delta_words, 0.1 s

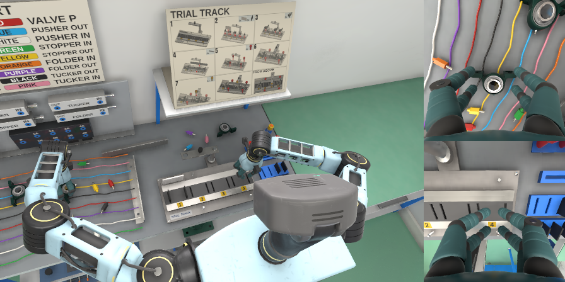R 292 1024 508, 1 100 1, 95 -1 31, 11, tips 19 -14 131, 19 14 131, -19 14 131, -19 -14 131. L -386 1052 410, -16 98 -13, -64 0 77, 64, tips 19 40 131, 19 -40 131, -19 -40 131, -19 40 131. Base. Camera 1107, 13 84 52, 99 -15 0

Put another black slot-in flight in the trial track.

R right 72 down 8 away 24 tipaway 0 close 1t500500500i500500500m500500500r500500500 L right 0 tipaway 0 open 1t500500500i500500500m500500500r500501500 B500500500
